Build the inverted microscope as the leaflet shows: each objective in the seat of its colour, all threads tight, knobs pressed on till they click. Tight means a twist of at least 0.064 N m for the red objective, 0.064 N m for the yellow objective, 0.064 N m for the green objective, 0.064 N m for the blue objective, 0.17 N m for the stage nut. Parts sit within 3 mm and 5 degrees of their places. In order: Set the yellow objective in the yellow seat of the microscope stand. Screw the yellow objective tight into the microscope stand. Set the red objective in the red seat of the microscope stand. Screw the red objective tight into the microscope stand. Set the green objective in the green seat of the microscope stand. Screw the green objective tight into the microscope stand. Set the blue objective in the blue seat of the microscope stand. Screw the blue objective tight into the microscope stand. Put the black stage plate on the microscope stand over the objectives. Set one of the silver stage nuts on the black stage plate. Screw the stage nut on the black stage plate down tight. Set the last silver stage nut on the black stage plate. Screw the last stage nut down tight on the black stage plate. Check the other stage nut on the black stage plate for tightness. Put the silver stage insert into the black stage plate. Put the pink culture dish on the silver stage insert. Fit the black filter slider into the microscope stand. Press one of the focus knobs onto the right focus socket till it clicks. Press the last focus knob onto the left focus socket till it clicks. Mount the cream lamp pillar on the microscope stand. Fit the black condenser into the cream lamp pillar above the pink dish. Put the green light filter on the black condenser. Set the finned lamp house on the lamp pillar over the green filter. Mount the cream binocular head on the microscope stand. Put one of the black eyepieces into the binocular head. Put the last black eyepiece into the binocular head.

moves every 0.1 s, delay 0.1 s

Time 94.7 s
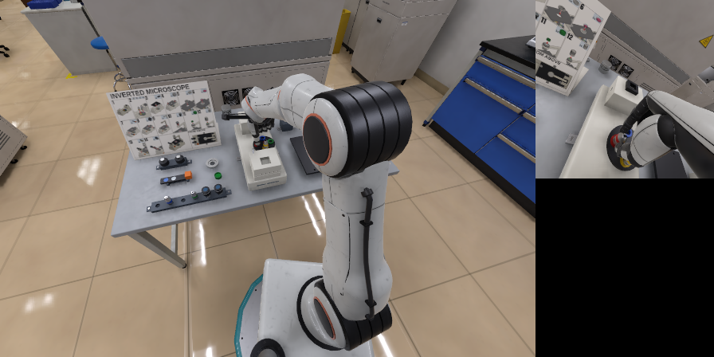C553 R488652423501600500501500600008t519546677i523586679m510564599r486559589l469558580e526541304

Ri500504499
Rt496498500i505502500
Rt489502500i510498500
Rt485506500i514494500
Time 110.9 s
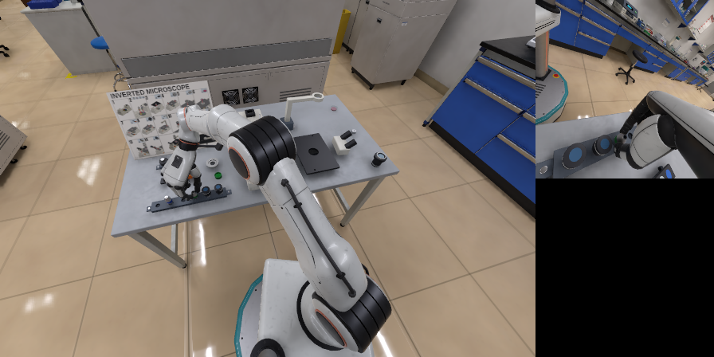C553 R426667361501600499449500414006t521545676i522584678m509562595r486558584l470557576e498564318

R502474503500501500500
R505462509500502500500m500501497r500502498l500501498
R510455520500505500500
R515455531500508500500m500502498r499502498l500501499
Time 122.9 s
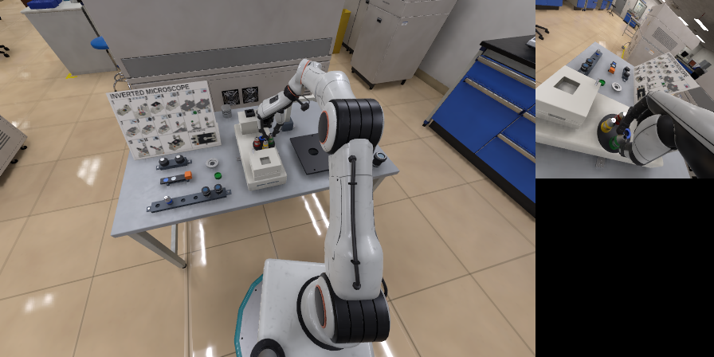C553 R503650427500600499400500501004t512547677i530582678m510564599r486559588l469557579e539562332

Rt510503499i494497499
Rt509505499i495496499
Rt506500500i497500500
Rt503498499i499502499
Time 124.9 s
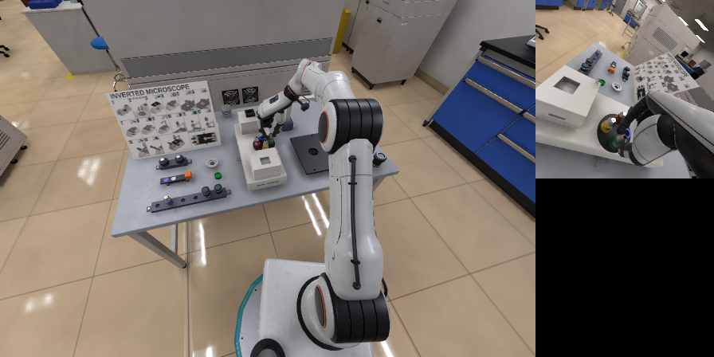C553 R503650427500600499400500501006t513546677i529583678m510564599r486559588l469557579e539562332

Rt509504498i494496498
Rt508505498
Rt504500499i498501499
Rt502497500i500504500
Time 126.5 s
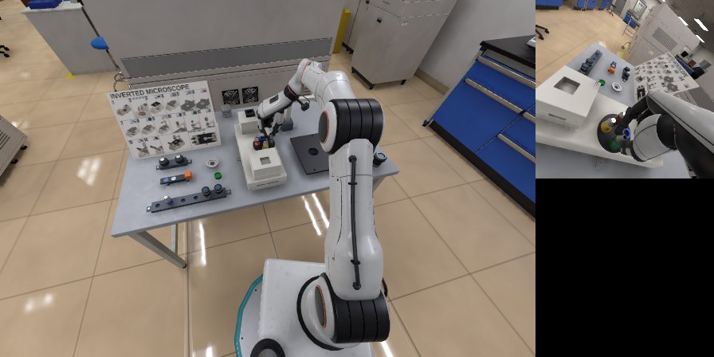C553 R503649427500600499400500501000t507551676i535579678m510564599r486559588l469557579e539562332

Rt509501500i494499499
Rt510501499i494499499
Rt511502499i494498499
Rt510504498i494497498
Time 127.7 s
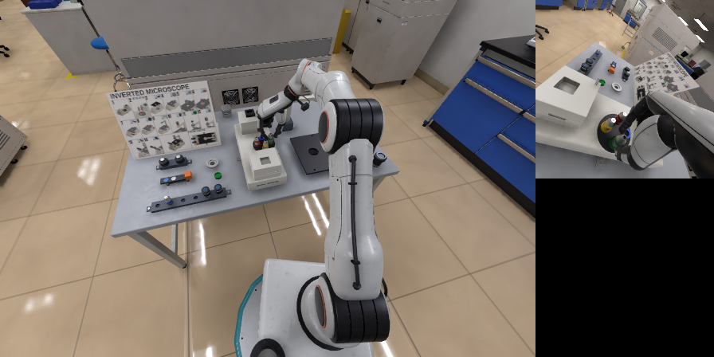C553 R503649427500600499400500501011t511543677i532586678m510564599r486559588l469557579e539562332

Rt493508499i507492499
Rt500507499i500493499
Rt505506499i496494499
Rt505505500i496495499
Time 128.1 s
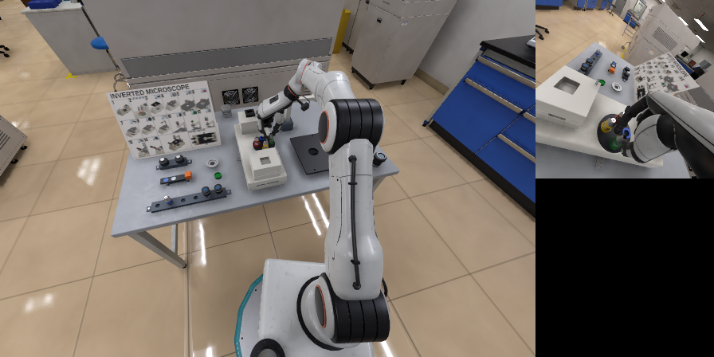C553 R503649427500600499400500501000t505552676i538578678m510564599r486559588l469557579e539562332

Rt505503500i497497499
Rt506502500i497498499
Rt507501500i496499499
Rt508501500i494499499
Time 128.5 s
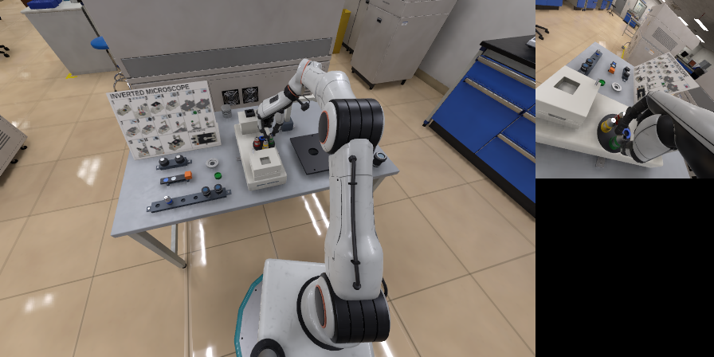C553 R503649427500600499400500501000t508550677i535580678m510564599r486559588l469557579e539562332

Rt510501499i494499499
Rt510502499i493498499
Rt510503498i494497498
Rt509504498i495496498
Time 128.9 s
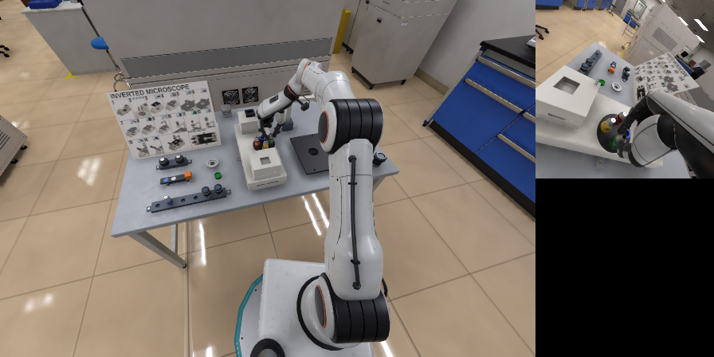C553 R503649427500600499400500501007t515545677i526584678m510564599r486559588l469557579e539562332

hold
Rt504499500i498502500
Rt502496500i499505500
Rt500497500i502504500
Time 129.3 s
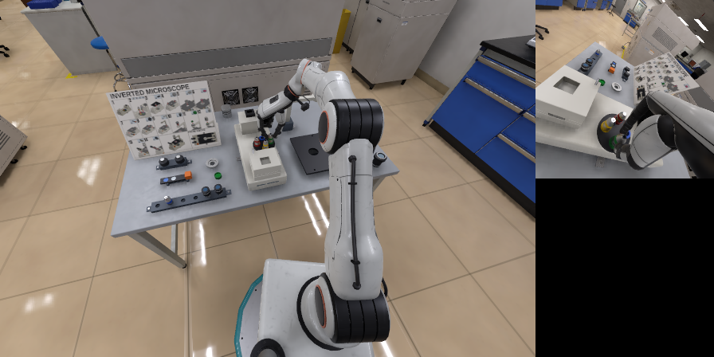C553 R503649427500600499400500501011t521543676i522586678m510564599r486559588l469557579e539562332

Rt493499500i507501500
Rt487504500i513497500
Rt485508500i514493500
Rt490509500i509492500
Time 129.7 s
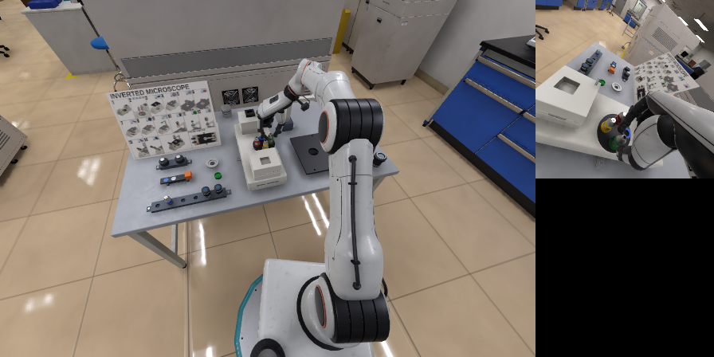C553 R503649427500600499400500501008t508545677i536585678m510564599r486559588l469557579e539562332

Rt497508500i502493500
Rt503507500i497493499
Rt506506499i496494498
Rt506503500i497496499
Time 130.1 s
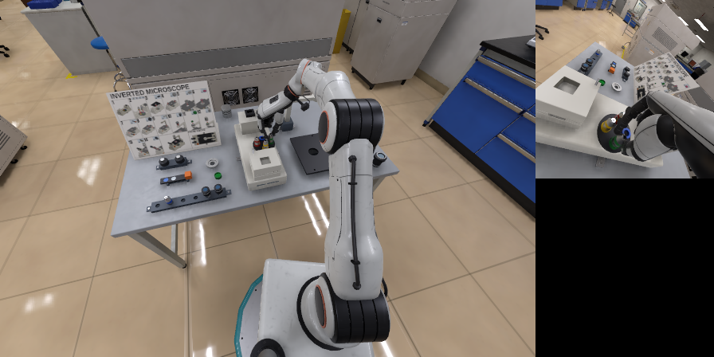C553 R503649427500600499400500501000t505553677i537578678m510564599r486559588l469557579e539562332

Ri497497499
Rt506501500i496498499
Rt508501499i495499498
R501500499t509501499i494499498
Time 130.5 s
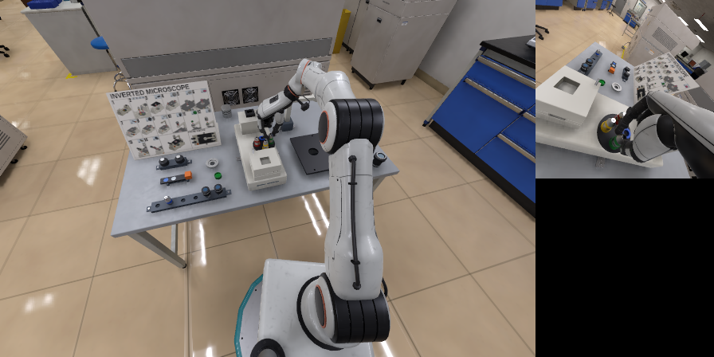C553 R503649427500600499400500501000t507550677i534580678m510564599r486559588l469557579e539562332

Rt510501499i493498499
Rt510502499i493497499
Rt510503499i494496499
Rt508505499
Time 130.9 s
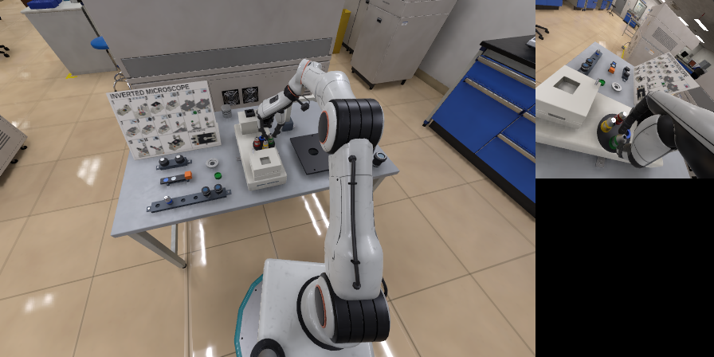C553 R503650427500600499400500501008t517545677i524584678m510564599r486559588l469557579e539562332

Rt505500499i498501499
Rt503497499i500504499
Rt501496500
Rt496498500i505502500
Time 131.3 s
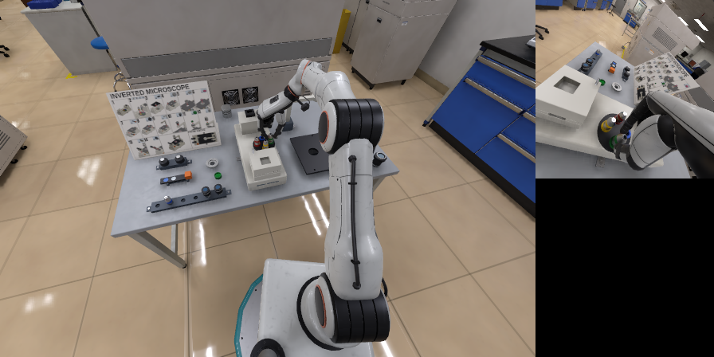C553 R503650427500600499400500501012t521542676i523587677m510564599r486559588l469557579e539562332

Rt489502500i511499500
Rt485507500i514494500
Rt487508500i512492500
Rt494508500i505493500
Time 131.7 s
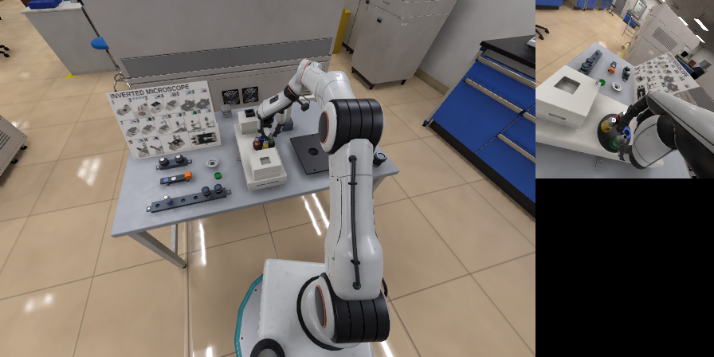C553 R503650427500600499400500501005t505547677i538583678m510564599r486559588l469557579e539562332

Rt501507500i499494500
Rt505507500i496494499
Rt506504500i496495499
Ri496497499
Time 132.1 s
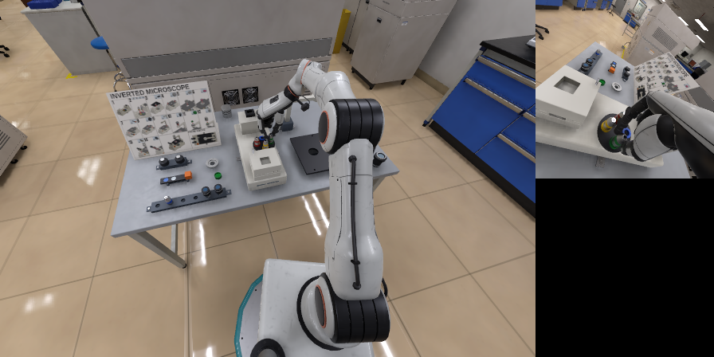C553 R503650427500600499400500501000t506552677i537578678m510564599r486559588l469557579e539562332

Rt506502500i496498499
R500499499t507501499i496498498
Rt509501499i495499498
Rt510501499i494498499
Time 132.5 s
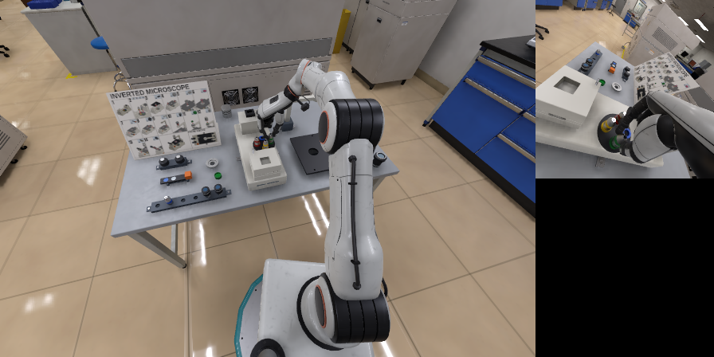C553 R503650427501600499400501501002t510549677i533581678m510564599r486559588l469557579e539562332

Rt510502499i493498499
Rt510503499i494497499
Rt509505498i495496498
Rt506501499i497500499
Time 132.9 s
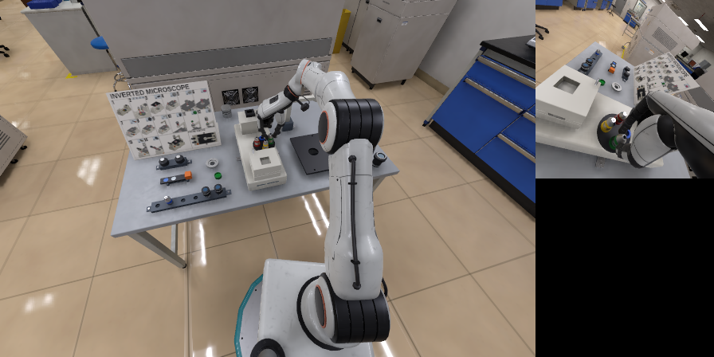C553 R503650427500600499400500501008t518544677i524584678m510564599r486559588l469557579e539562332

Rt503498499i498503499
Rt502497500i500504500
Rt498498500i502503500
Rt491500500i508501500
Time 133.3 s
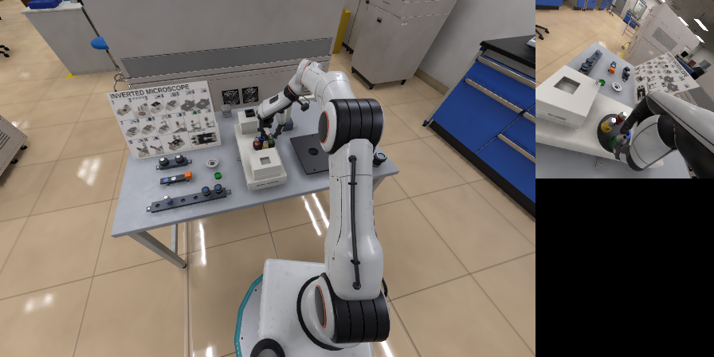C553 R503650427500600499400500501013t521542676i523588678m510564599r486559588l469557579e539562332

Rt485505500i513496500
Rt485508500i514493500
Rt492508500i508492500
Rt499507500i501493500
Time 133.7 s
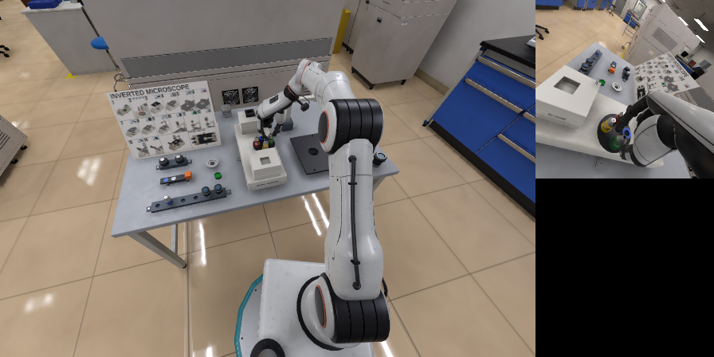C553 R503650427500600499400500501003t504548677i539581678m510564599r486559588l469557579e539562332

Rt504507500i497493499
Rt505506500i496494499
Rt505503500i497497499
Rt505502500i497498499
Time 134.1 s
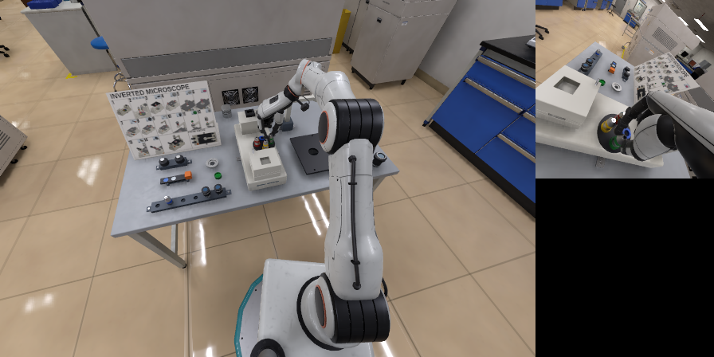C553 R503650427500600499400500501000t506553677i536578678m510564599r486559588l469557579e539562332

Rt506501499i496499498
Rt508500499i495499499
Rt509500499i494499499
Rt510502499i493498499
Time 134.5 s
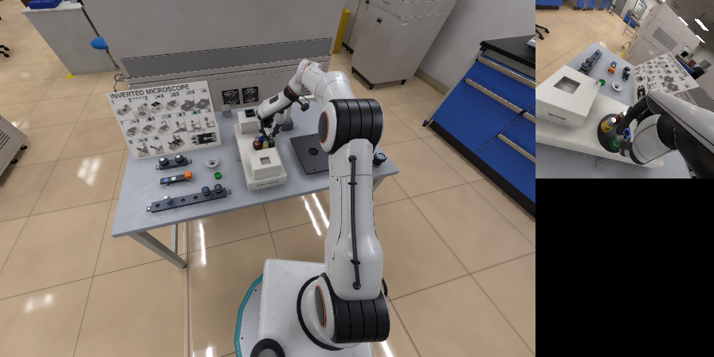C553 R503650427500600499400500501004t511548677i531582678m510564599r486559588l469557579e539562332

Rt510503499i493498498
Rt510504498i495497498
Ri497496499
Rt504499500i498501500
